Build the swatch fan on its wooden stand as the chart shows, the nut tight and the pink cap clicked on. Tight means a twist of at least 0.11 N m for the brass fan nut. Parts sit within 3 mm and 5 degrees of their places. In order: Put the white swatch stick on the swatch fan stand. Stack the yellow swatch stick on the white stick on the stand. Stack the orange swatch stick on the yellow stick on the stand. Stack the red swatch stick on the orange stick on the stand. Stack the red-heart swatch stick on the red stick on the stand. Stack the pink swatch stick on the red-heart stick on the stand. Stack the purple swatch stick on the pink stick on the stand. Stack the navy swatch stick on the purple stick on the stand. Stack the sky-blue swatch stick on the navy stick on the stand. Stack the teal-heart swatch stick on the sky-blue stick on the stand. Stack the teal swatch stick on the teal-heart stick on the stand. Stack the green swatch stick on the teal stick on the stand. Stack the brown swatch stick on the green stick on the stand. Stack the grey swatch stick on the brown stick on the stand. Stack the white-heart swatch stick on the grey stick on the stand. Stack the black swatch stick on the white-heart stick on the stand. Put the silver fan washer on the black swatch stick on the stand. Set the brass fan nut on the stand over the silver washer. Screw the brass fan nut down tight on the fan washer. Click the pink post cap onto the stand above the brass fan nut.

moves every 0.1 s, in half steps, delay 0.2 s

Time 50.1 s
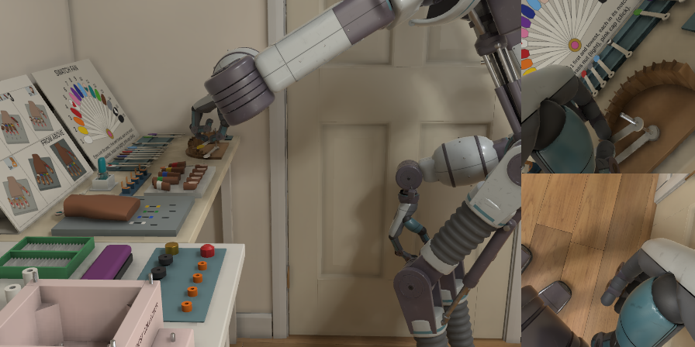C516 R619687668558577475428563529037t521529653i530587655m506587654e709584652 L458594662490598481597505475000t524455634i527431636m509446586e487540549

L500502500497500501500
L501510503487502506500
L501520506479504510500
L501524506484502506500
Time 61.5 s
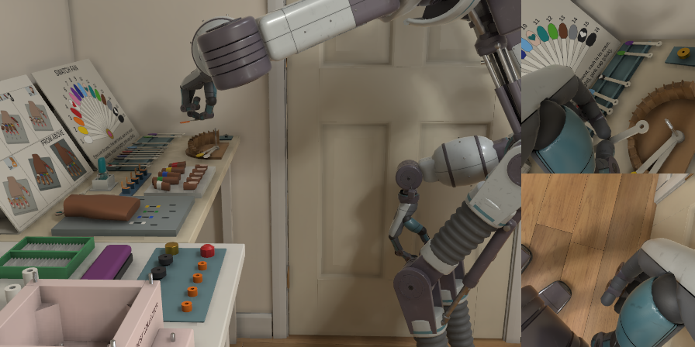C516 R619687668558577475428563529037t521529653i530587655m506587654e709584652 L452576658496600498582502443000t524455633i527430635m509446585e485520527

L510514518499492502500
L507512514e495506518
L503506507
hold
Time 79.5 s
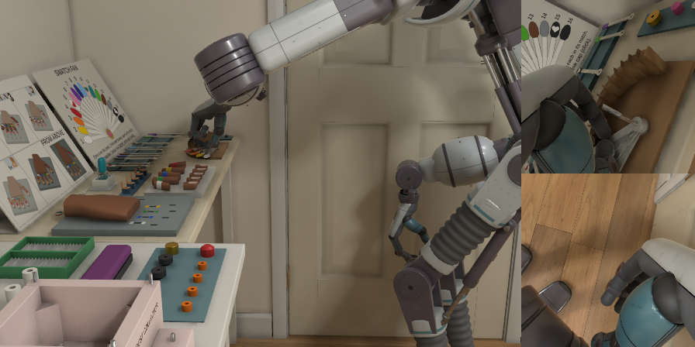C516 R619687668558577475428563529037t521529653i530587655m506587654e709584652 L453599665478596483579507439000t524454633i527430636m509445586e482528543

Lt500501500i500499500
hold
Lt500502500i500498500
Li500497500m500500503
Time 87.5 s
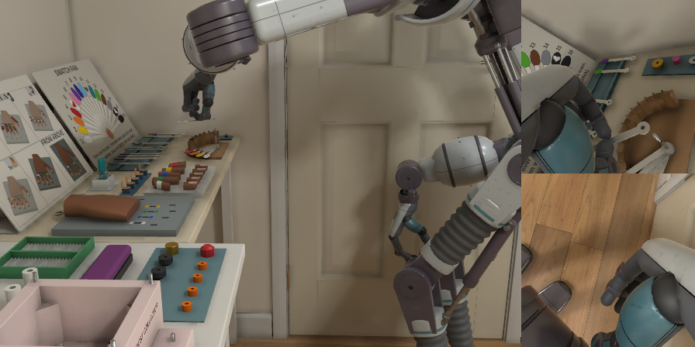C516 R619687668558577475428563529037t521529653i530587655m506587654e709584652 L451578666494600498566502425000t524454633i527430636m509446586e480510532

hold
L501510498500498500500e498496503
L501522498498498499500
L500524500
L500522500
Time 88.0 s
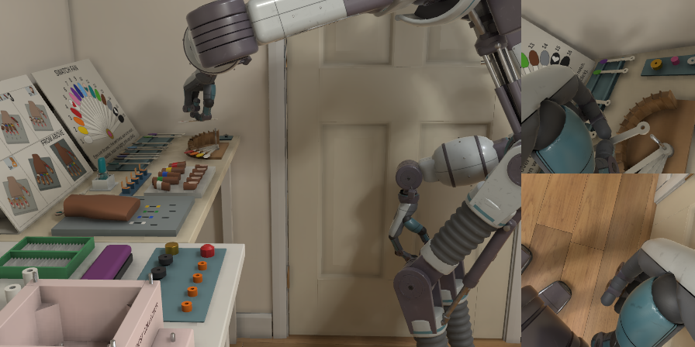C516 R619687667558577475428563529037t521529653i530587655m506587654e709584652 L451579667494600498566502425000t524454633i527430636m509446586e480510533

L500516500
L500514500
L500510500
L500508500
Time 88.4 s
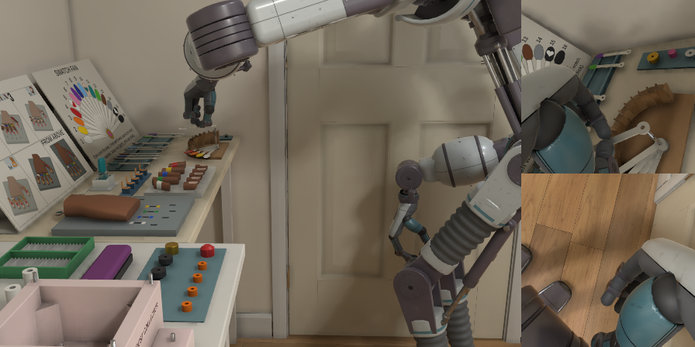C516 R619687668558577475428563529037t521529653i530587655m506587654e709584652 L451584667495600497567501425000t524454633i527430636m509446586e480511534

L499504502
L499504502
L498502499
L499502497
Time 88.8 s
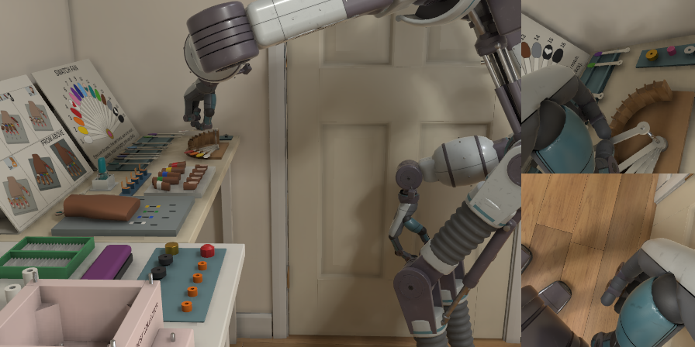C516 R619687668558577475428563529037t521529653i530587655m506587654e709584652 L451586667495600497567501426000t524454633i527430636m509446586e480512534

L501500498
L503500499
L502502501
hold
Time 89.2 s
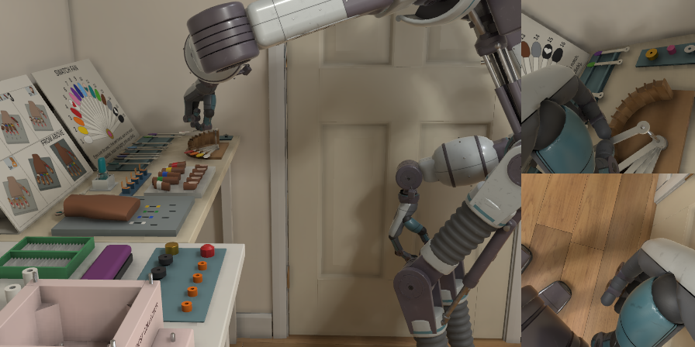C516 R619687668558577475428563529037t521529653i530587655m506587654e709584652 L451586666495600497567501425000t524454633i527430636m509446586e480512534

L499502502
L499502502
L500504500
L500504500
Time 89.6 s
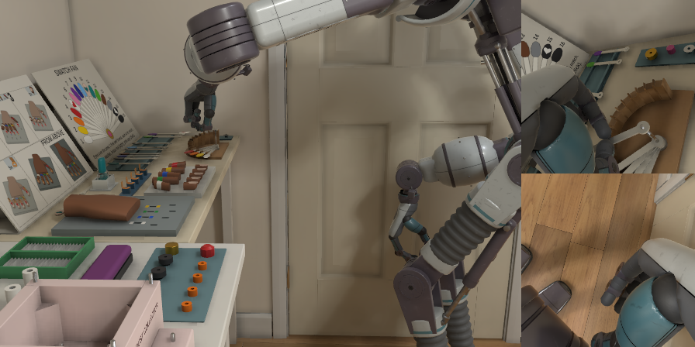C516 R619687668558577475428563529037t521529653i530587655m506587654e709584652 L451586667495600497567501426000t524454633i527430636m509446586e480513534

hold
hold
L501504498502500504500
L502512497505500508500
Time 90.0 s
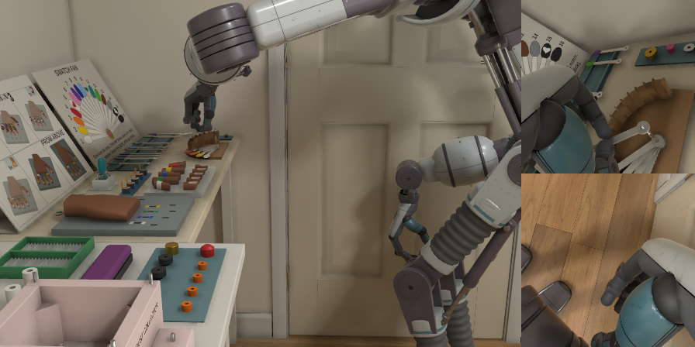C516 R619687668558577475428563529037t521529653i530587655m506587654e709584652 L451587667495600497567501425000t524454633i527430636m509446586e480513534

L501532498
L500544500502498501500
L500532500
hold
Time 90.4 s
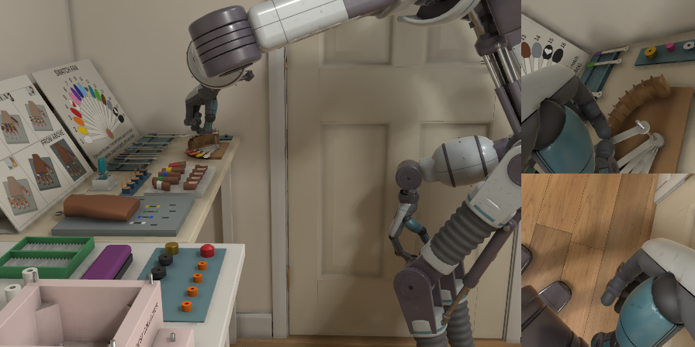C516 R619687667558577475428563529037t521529653i530587655m506587654e709584652 L451590666491600499567505426000t524454633i527430636m509446586e481515533

L500500500
hold
L500502500499500502500
L500508500496502507500
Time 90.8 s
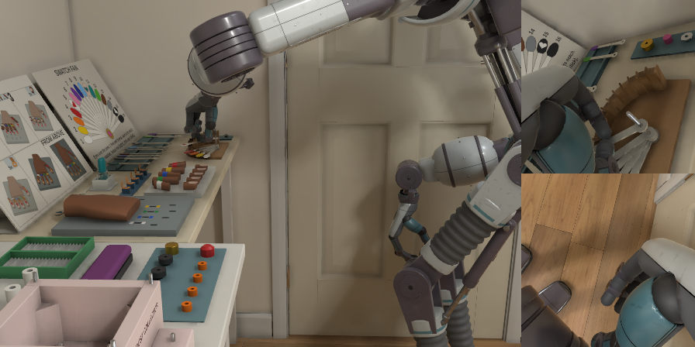C516 R619687668558577475428563529037t521529653i530587655m506587654e709584652 L451594666492600499567505426000t524454633i527430636m509446586e482517533

L502514501495502511500
L502514501497502508500
L500514500498500503500e498500506
L500510500
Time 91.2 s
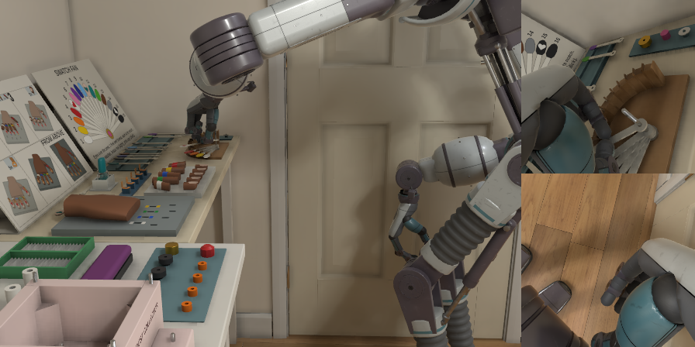C516 R619687668558577475428563529037t521529653i530587655m506587654e709584652 L451596666487599497566506425000t524454633i527430636m509446586e482518534

L500506500
L500504500
hold
hold
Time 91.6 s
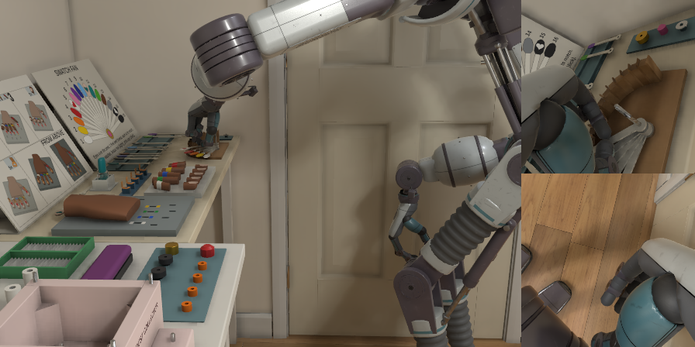C516 R619687668558577475428563529037t521529653i530587655m506587654e709584652 L451598666486599496566507425000t524454633i527430636m509446586e481519535

Lt501499500i500502499
Lt499500500i500501500
Lt500501500i500499500
hold
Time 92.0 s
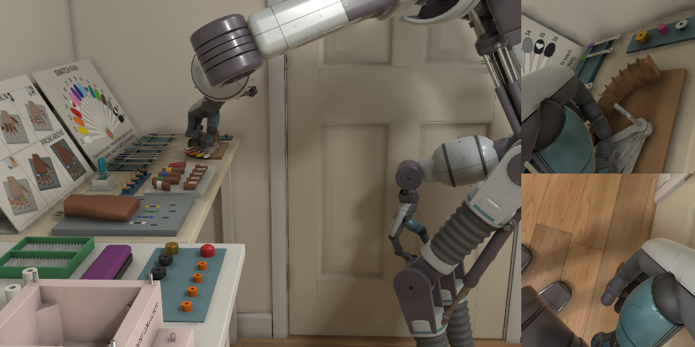C516 R619687668558577475428563529037t521529653i530587655m506587654e709584652 L451598667486599496566507425000t524454634i527430636m509446586e481519535

Lt500502500i500498500
Lt500502500i499497500m500500503
Lm500500505
Li500499499m500500505
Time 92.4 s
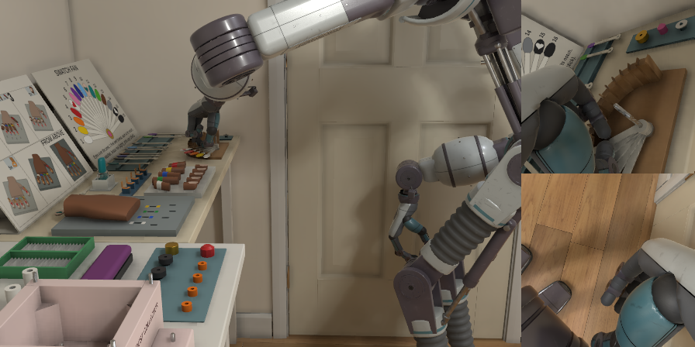C516 R619687668558577475428563529037t521529653i530587655m506587654e709584652 L451598666486599496566507425000t523456634i527429636m509446586e481519535

L500492500
L500476500t501500500m500500502
L500456500
L499440497500502500500
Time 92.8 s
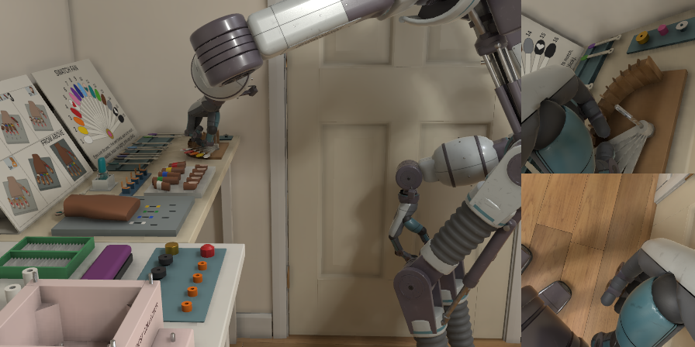C516 R619687668558577475428563529037t521529653i530587655m506587654e709584652 L451597667486599496566507425000t523456634i527427635m509446592e481518535

L489432488500508500500
L473434473500520500500e502448461
L460450459499530502500e508444448
L452474449499534502500e514454445
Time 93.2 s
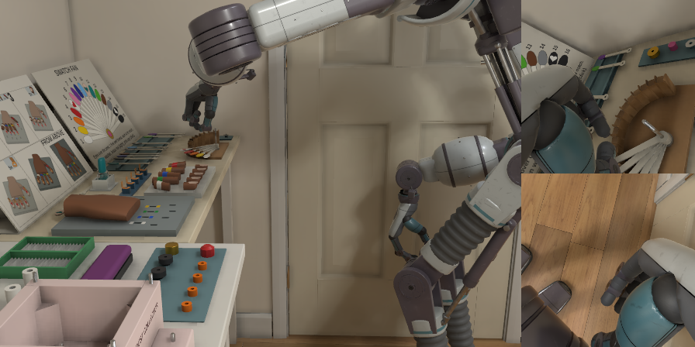C516 R619687668558577475428563529037t521529653i530587655m506587654e709584652 L450584665485599497563507422000t524456634i527427635m509446592e481513532

L447494446500536500500e517462449
L443502444502538501500
L444500447502538501500
L448502447502536501500
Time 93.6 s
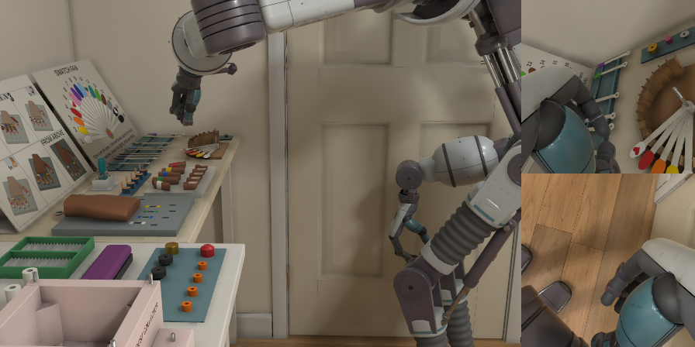C516 R619687667558577475428563529037t521529653i530587655m506587654e709584652 L439579654483599500541507409000t524456634i527427635m509446592e483503522

L449500450503534499500
L447502449503534499500
L447500449502536501500
L446502448502536501500
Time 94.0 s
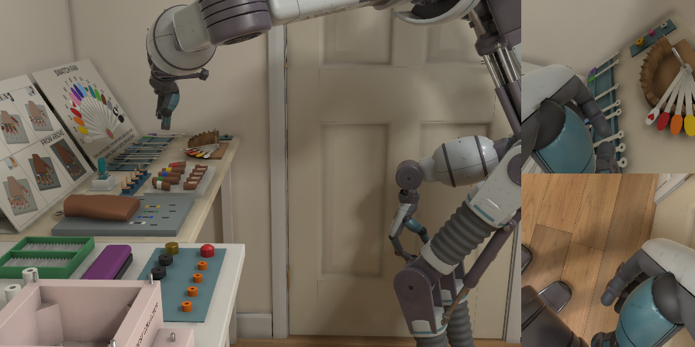C516 R619687668558577475428563529037t521529653i530587655m506587654e709584652 L428579643482598506515509401000t524456634i527427635m509446592e486498515

L444500447502536501500
L444502447502538501500e493512514
L444502447502538501500e491512521
L444500447501538503500e485514531
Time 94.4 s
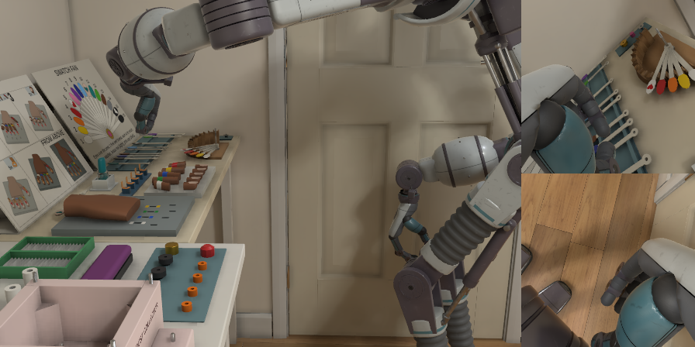C516 R619687667558577475428563529037t521529653i530587655m506587654e709584652 L416579631483598512488510401000t524456634i527427635m509446592e487500514

L444502447501538503500e481516540
L442506446500538500500e475516553
L442512446500536500500
L446532448500532500500
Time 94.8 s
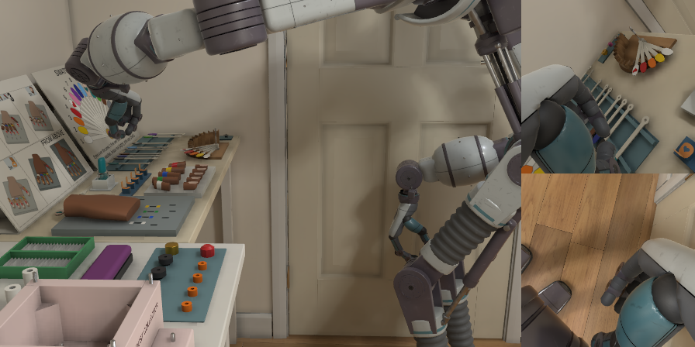C516 R619687668558577475428563529037t521529653i530587655m506587654e709584652 L405579620486597519460512409000t524456634i527427635m509446592e484503520

L451554454499526502500
L466566468497514501500
L479564481
L489552488
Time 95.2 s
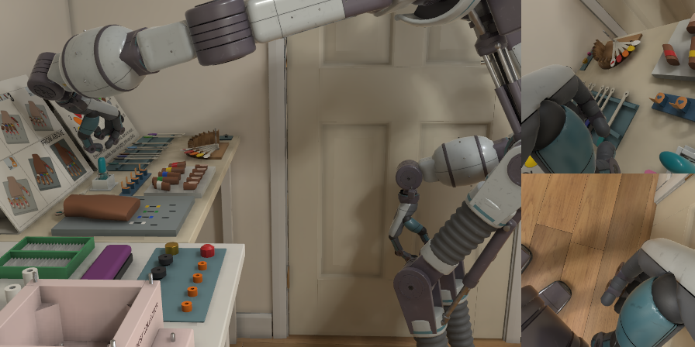C516 R619687668558577475428563529037t521529653i530587655m506587654e709584652 L393588609491597524441514420000t524456634i527427635m509446592e478511537

L495536492
L498518496
hold
hold
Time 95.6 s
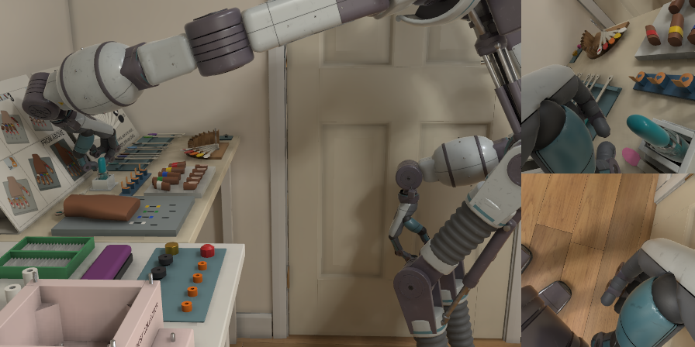C516 R619687668558577475428563529037t521529653i530587655m506587654e709584652 L392596607491597522441513420000t524456634i527427635m509446592e478515542

hold
L504506498500502500500
L509512494
L510518492e504500491
L507522493
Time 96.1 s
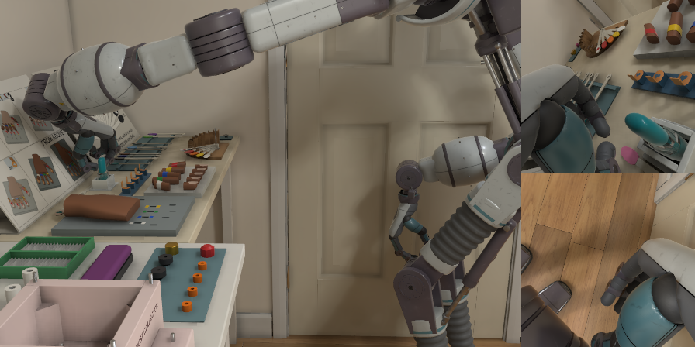C516 R619687668558577475428563529037t521529653i530587655m506587654e709584652 L392597607490597522441512420000t524456634i527427635m509446592e478515542

L505522496
L503520499
L500514500
L500512500
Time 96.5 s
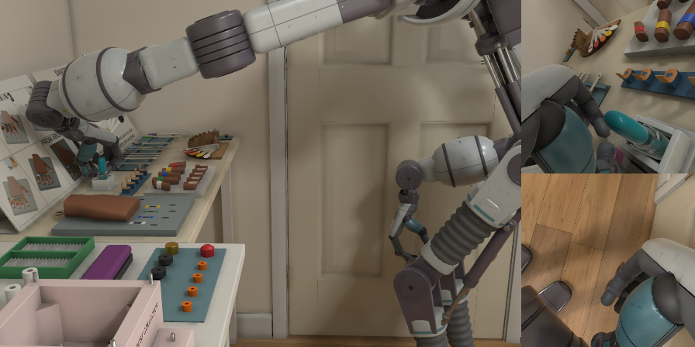C516 R619687667558577475428563529037t521529653i530587655m506587654e709584652 L394602605491597522440512421000t524456634i527427635m509446592e478516542

hold
Lt500501500
hold
hold
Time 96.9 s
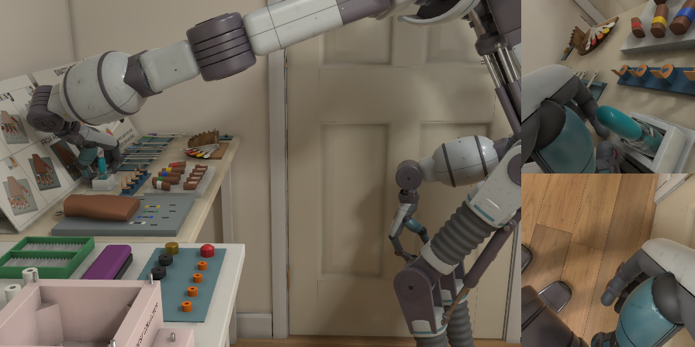C516 R619687668558577475428563529037t521529653i530587655m506587654e709584652 L394603605490597522440512421000t524456633i527427635m509446592e478517542

L497504505
L496502514t501502501
L497500527t500502502
L501500539
L503498543
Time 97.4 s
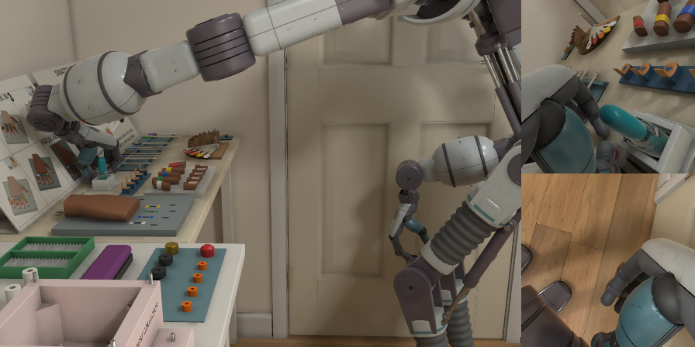C516 R619687667558577475428563529037t521529653i530587655m506587654e709584652 L393603607491597522440512421000t525456632i527427635m509446592e478517544

L505498544
L512496536
L526498526t500499499
L534500517
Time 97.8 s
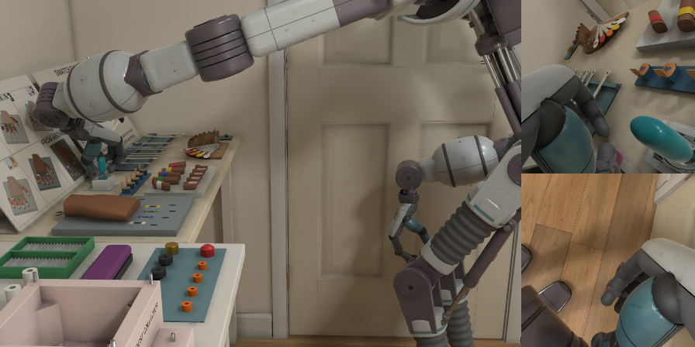C516 R619687668558577475428563529037t521529653i530587655m506587654e709584652 L394603616491597522440512421001t524458634i527427635m509446592e477518547

L536500514
L528498511
L514500504
hold
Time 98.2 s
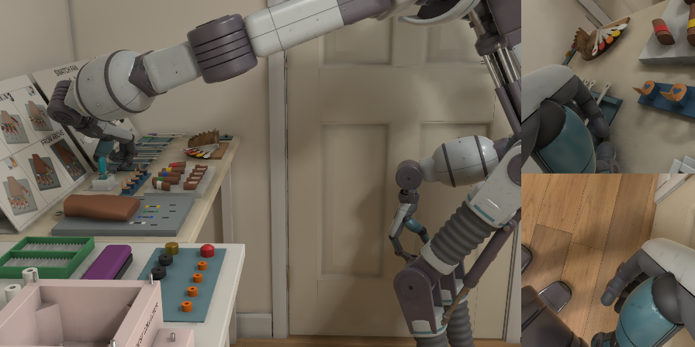C516 R619687667558577475428563529037t521529653i530587655m506587654e709584652 L401602620490597521440511421000t524457633i527427635m509446592e479518541

hold
hold
L497490498498498499500
L492480495497494498500
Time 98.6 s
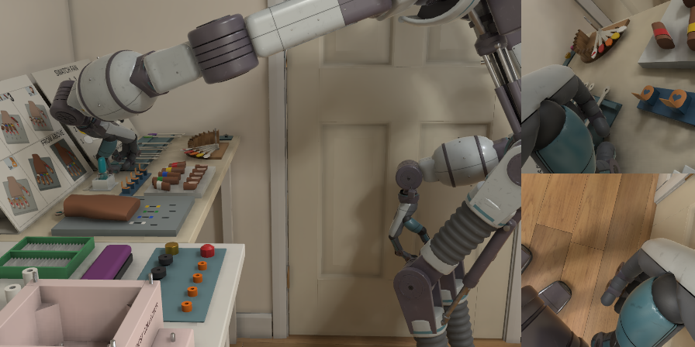C516 R619687668558577475428563529037t521529653i530587655m506587654e709584652 L402603621490597522440512421000t524457633i527427635m509446592e480518539

L482480491496488495500
L474488485495484492500
L467494481493480488500
L464496482494478487500
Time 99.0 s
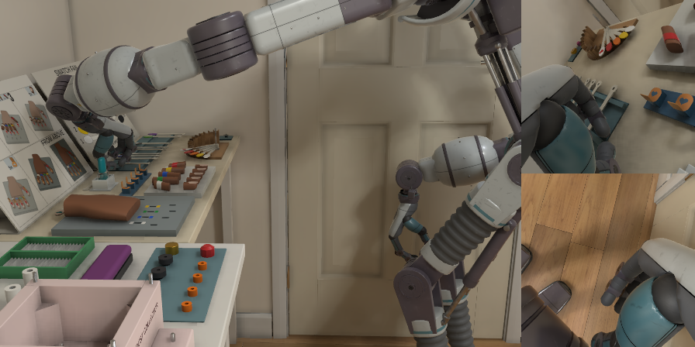C516 R619687668558577475428563529037t521529653i530587655m506587654e709584652 L399599619492598519446512417000t524457633i527427635m509446592e479516539

L466498483493480488500
L472498484494482491500
L479498489497486493500
L485498490498490496500
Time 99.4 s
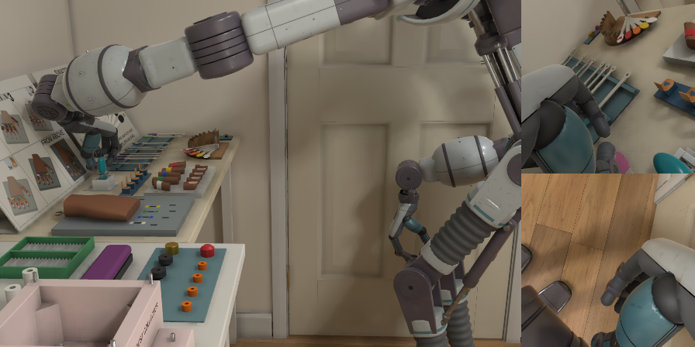C516 R619687668558577475428563529037t521529653i530587655m506587654e709584652 L392598615499599514460512409000t524457633i527427635m509446592e477516545

L492500495
hold
hold
hold
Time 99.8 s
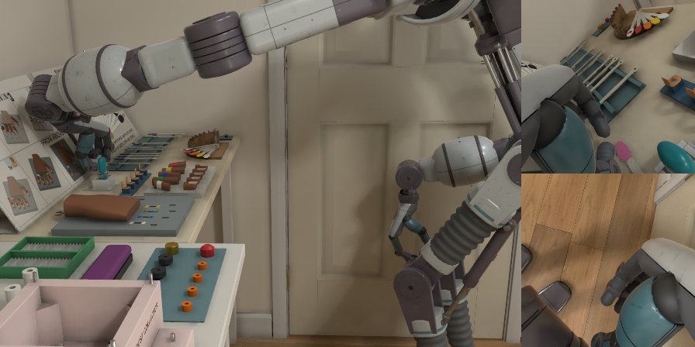C516 R619687667558577475428563529037t521529653i530587655m506587654e709584652 L390598613500599513466512407000t524457633i527427635m509446592e476516548

L506506502498500499500
L512514503499500497500
L512522503
L509522501
L504520501
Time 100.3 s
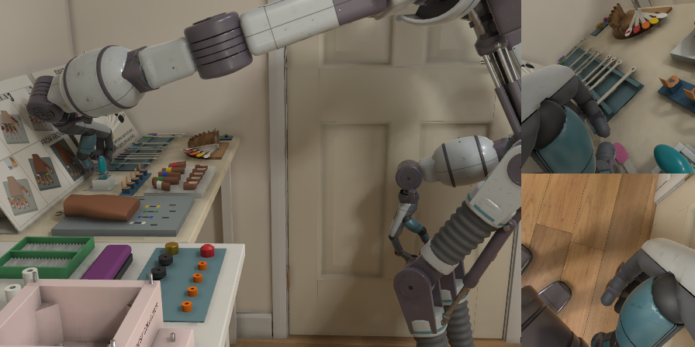C516 R619687668558577475428563529037t521529653i530587655m506587654e709584652 L391600613501599512466512407000t524457633i527427635m509446592e477517548

L500514500
Le499496504
L500504500
Lt500501501
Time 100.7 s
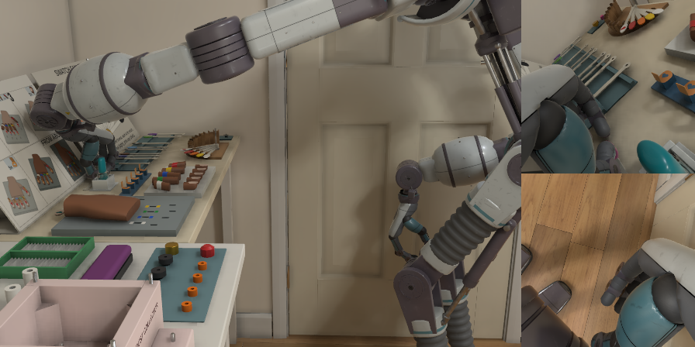C516 R619687668558577475428563529037t521529653i530587655m506587654e709584652 L392603613501599512466512407000t524456632i527427635m509446592e477519548

hold
L502504501t500501502
L502504508
L502504518
L502504523
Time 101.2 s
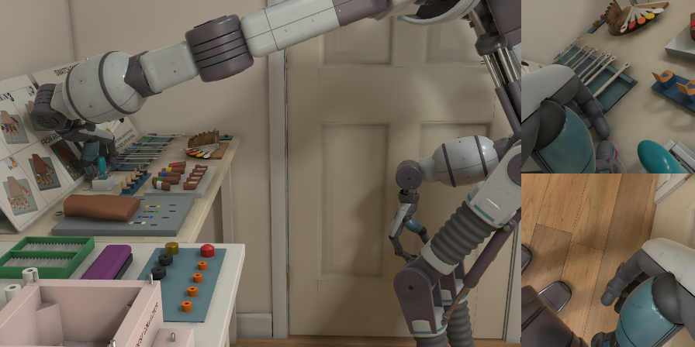C516 R619687667558577475428563529037t521529653i530587655m506587654e709584652 L392603614501599512466512407000t524456633i527427635m509446592e477518549

L505504522
L516504520
L531504515t500502501
L540504512
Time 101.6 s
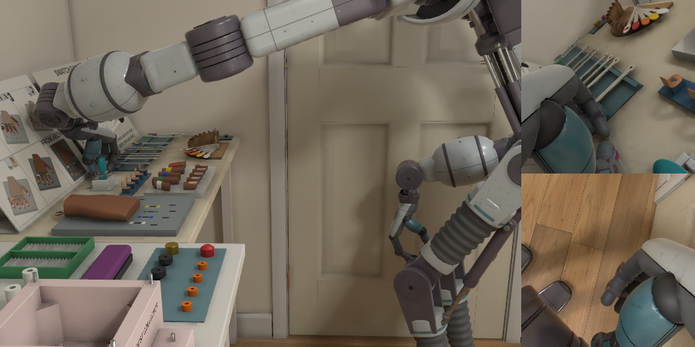C516 R619687668558577475428563529037t521529653i530587655m506587654e709584652 L393603618501599512466512407000t524456633i527427635m509446592e477518550

L539504513
L524504511t500501501i499498502
hold
Li500499500
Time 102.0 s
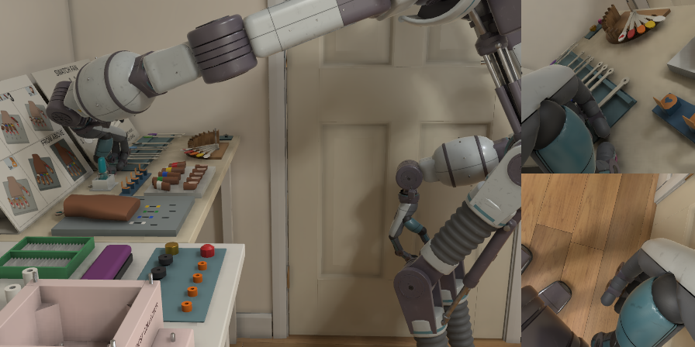C516 R619687667558577475428563529037t521529653i530587655m506587654e709584652 L401603621501599512466512407000t524457633i527427635m509446592e479518541

Li500500499
L500502500500498500500t500502501i500499499
L500494500500496500500
L499484497500492500500t500503501e500484481
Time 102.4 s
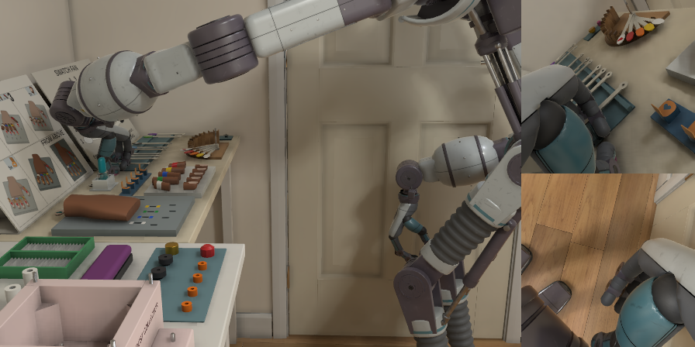C516 R619687668558577475428563529037t521529653i530587655m506587654e709584652 L401603621501599512466512407000t524457633i527427635m509446592e479518541

L499482494500486500500t500501500
L500488493500480500500t500500499
L500496493498472499500
L497498491498468499500
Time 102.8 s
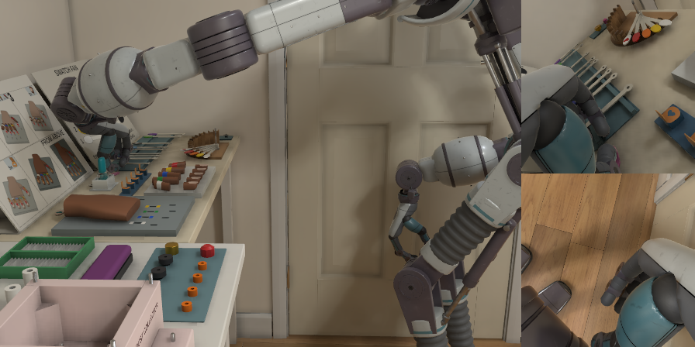C516 R619687668558577475428563529037t521529653i530587655m506587654e709584652 L401601621500599512474511404003t524459634i527426635m509446592e480515535

L497500491500466500500
L497500491499464502500
L497498491497462501500e513476458
L498498489498462499500e511472462
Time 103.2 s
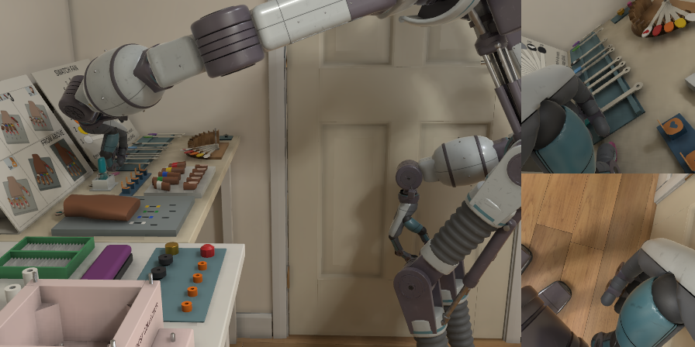C516 R619687668558577475428563529037t521529653i530587655m506587654e709584652 L400600619499599510495510401003t524459633i527426635m509446592e483514528

L498498489500464500500
L499500490498464499500
L497500491498462499500
L497500491498462499500
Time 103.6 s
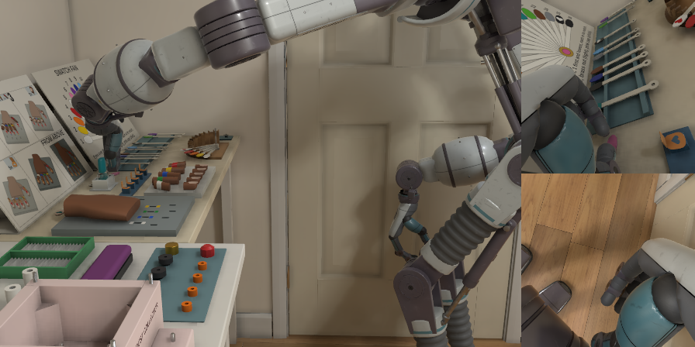C516 R619687667558577475428563529037t521529653i530587655m506587654e709584652 L399600617497600508523508403003t524459633i527426635m509446592e485509520

L498500492497464501500
L498500489497464501500
L498500489498462499500
L497500491498462499500e499478494
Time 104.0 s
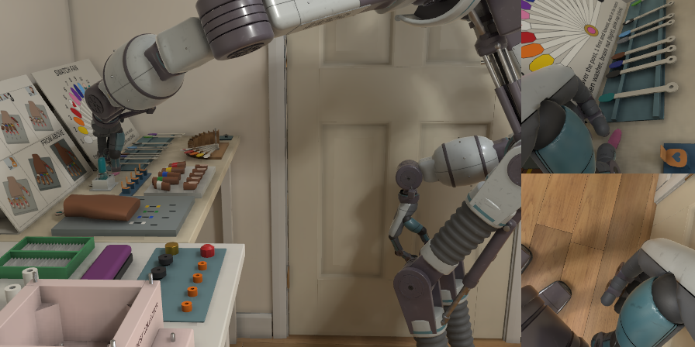C516 R619687668558577475428563529037t521529653i530587655m506587654e709584652 L399600615496600505549506413003t524459633i527426635m509446592e487503516

L497500491498462499500
L495500490498462499500
L496500488498462499500
L495500490498464499500
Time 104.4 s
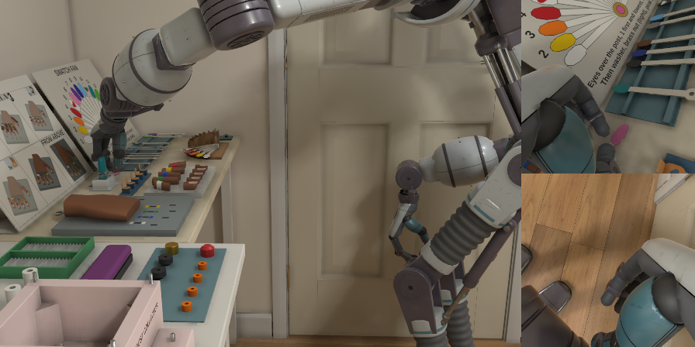C516 R619687668558577475428563529037t521529653i530587655m506587654e709584652 L398600612496600503571505430003t524459633i527426635m509446592e487499514

L494498491498464499500
L495500492498466499500
L497500493500470500500
L499502494500474500500
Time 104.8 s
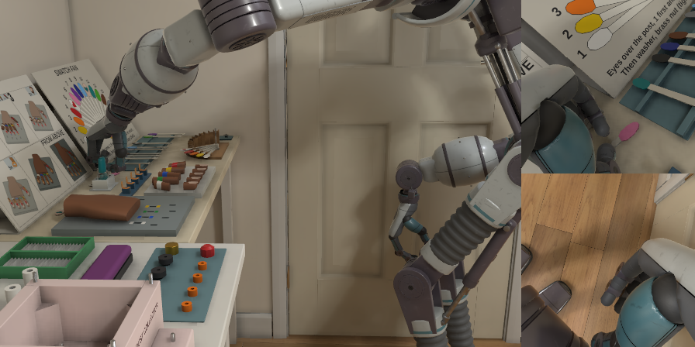C516 R619687667558577475428563529037t521529653i530587655m506587654e709584652 L397600610497600501587503451003t524459633i527426635m509446592e488501513

L499500494498480499500
L498498496498486499500
L499500497500492500500
hold
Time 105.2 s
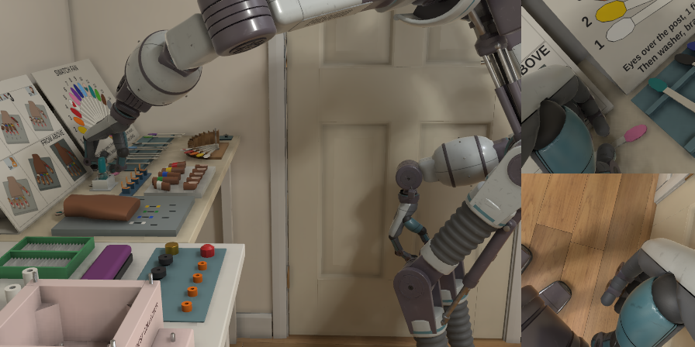C516 R619687668558577475428563529037t521529653i530587655m506587654e709584652 L397600609497600501595503469003t524459633i527426635m509446592e488502514

hold
hold
L498506503498496499500
L496512507500494500500
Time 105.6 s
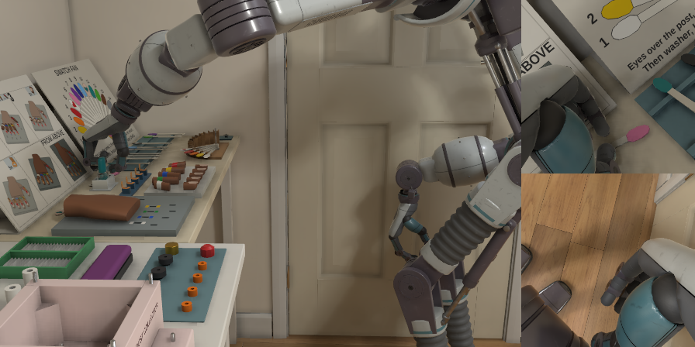C516 R619687668558577475428563529037t521529653i530587655m506587654e709584652 L396600608497600501596503473003t524459633i527426635m509446592e488502514

L496516507500496500500
L498516503
L501514503
L500510500
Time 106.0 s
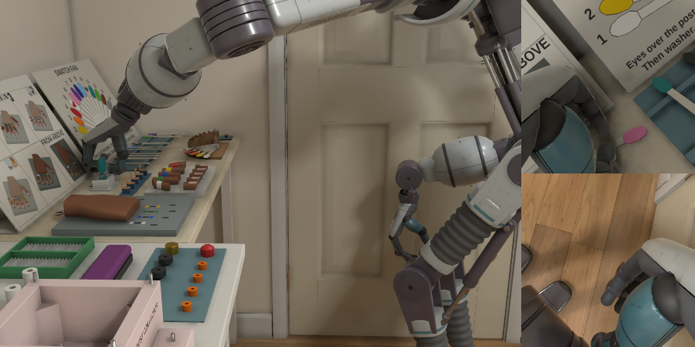C516 R619687668558577475428563529037t521529653i530587655m506587654e709584652 L396602609498600501597502476003t524459633i527426635m509446592e487504516

L500506500
hold
Li500499501
hold
Lt501500500
hold
Lt501498500i500501501
Lt500495500i500504500
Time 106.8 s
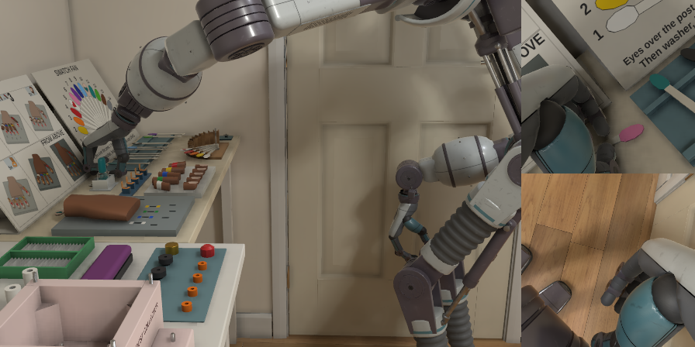C516 R619687667558577475428563529037t521529653i530587655m506587654e709584652 L396604609497600501597503476002t524458633i527426635m509446592e487505516

hold
Lt499496500i500505500
Lt499497500i500504501
Lt500501500i500500499
Lt501499499i500500499m500500497
